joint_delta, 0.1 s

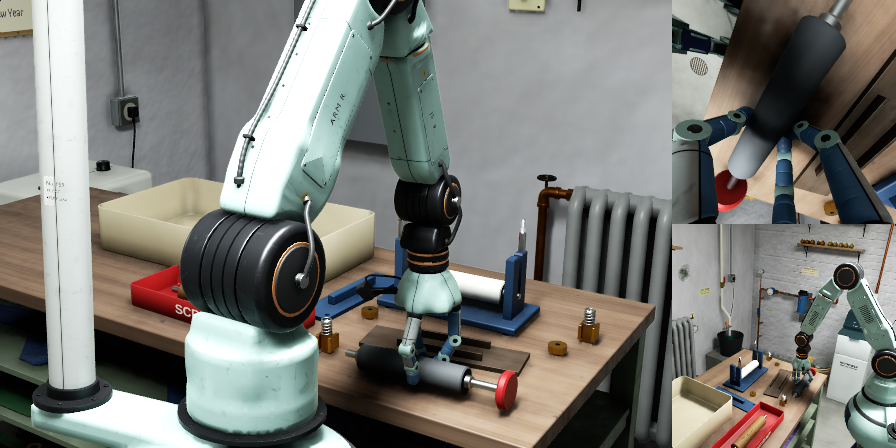R joints 11 26 130 -3 20 -1, 359 -81 28, -1 -3 -100, 99 -13 -1, 22, tips 0 -46 146, 4 3 145, -5 3 145. Torso joints 319. Base. Camera -835 -469 638, 87 39 -30, 41 -91 0

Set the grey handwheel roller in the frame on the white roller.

R497458482506561496517t500544482i462477452m541476451 B500500500
